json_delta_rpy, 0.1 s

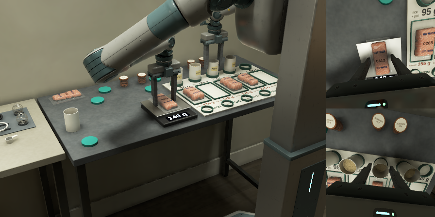R 604 -150 69, 0 0 -100, 0 -100 0, 68. L 417 228 47, 0 0 -100, 2 -100 0, 76. Base. Camera -828 911 761, 78 -42 -47, -48 -88 -1

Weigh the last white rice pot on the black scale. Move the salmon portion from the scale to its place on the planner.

{"left": {"position": {"x": -0.6, "y": 0.7, "z": 8.1}}}
